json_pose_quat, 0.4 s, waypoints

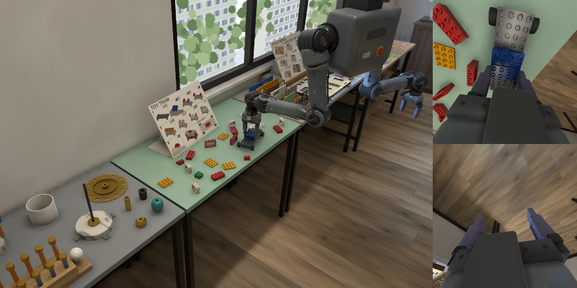R -55 -603 77, 0 0 -100, -97 26 0, 94. L 312 326 67, 0 0 -100, -87 -49 0, 57. Base. Camera -960 1433 1080, 69 -48 -54, -57 -82 0
{"right": {"position": [-0.055, -0.603, 0.077], "rotation": [0.001, -0.608, 0.794, -0.001], "gripper": 0.094}, "left": {"position": [0.312, 0.326, 0.067], "rotation": [0.001, 0.864, -0.503, 0.000], "gripper": 0.057}, "base": [0.000, 0.000, 0.000]}

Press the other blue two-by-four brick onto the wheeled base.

{"left": {"position": [0.305, 0.324, 0.051], "rotation": [0.005, 0.864, -0.503, -0.005], "gripper": 0.047}}
